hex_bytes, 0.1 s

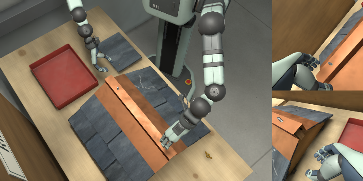R -150 1098 703, 81 56 -16, -52 58 -63, 36, tips 13 15 105, 18 63 106, 3 64 105, -10 64 102. L 122 999 308, 0 100 -1, 80 0 61, 58, tips 13 -4 105, 18 -74 105, 3 -75 106, -11 -75 102. Base. Camera 2037, -1 89 46, 100 1 0

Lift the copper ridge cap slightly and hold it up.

8127F48098508BC8778DA8008008008008008008008008008008008009167A6809800800800472800800800800800800800800800800800800800800800
